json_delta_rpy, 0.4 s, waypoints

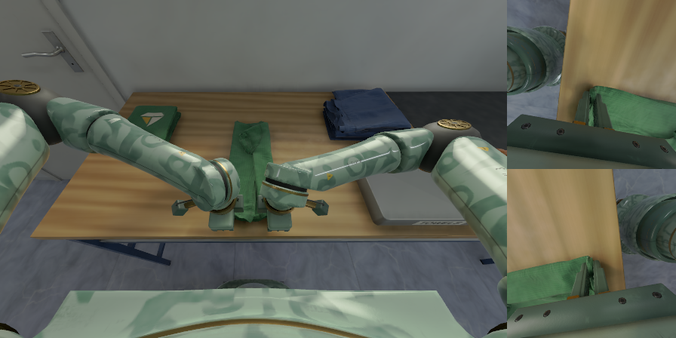R 324 -54 15, 11 0 -99, -99 0 -11, 9. L 325 67 15, 11 -1 -99, 99 1 11, 9. Base. Head 0 55. Camera 158 0 470, 57 0 -82, 0 -100 0

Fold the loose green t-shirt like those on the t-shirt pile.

{"right": {"position": {"x": 3.6, "y": -0.2, "z": -2.4}, "rotation": {"roll": -0.1, "pitch": -0.3, "yaw": 0.0}, "grip": 0.07}, "left": {"position": {"x": 3.8, "y": 0.9, "z": -2.5}, "rotation": {"roll": 0.0, "pitch": -0.4, "yaw": 0.0}, "grip": 0.07}}
